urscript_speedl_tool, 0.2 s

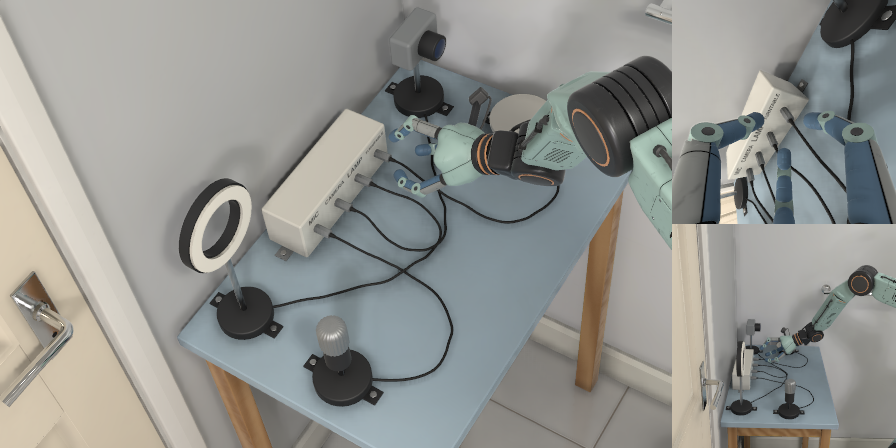R -47 1307 1115, -74 47 47, 37 88 -30, 51, tips 0 -34 147, 29 17 146, -28 16 147. Base. Camera 1380, -10 79 60, 99 12 0

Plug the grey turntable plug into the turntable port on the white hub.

speedl(in_tool([-0.008, -0.022, -0.139, -0.57, -0.11, 0.06]), a=5)
rq_move(161)
set_thumb([0.000, 0.000, 0.000])
set_index([0.000, 0.000, 0.000])
set_middle([0.000, 0.000, 0.000])
set_base([0.000, 0.000, 0.00])
